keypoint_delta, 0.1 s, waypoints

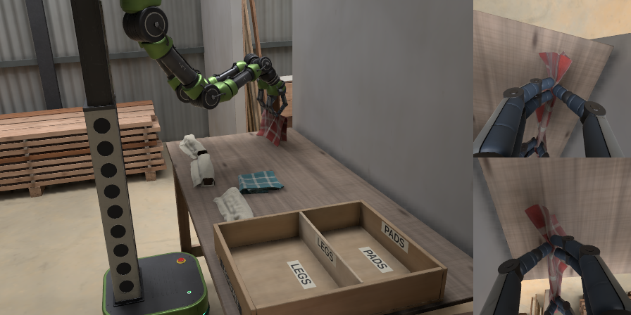R 165 526 1982, 0 100 0, -97 0 -25, 0, tips 0 -9 144, 12 6 147, -12 9 146. L 128 527 2131, 0 100 0, 93 0 37, 0, tips 0 10 145, 12 -5 146, -12 -5 147. Base. Camera 685, -2 35 94, 100 4 0

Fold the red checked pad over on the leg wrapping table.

R500500499500500502500500502t500509496i500490495m500493497 L499500499502500502502501502t500488494i500509496m500511495 B500501500
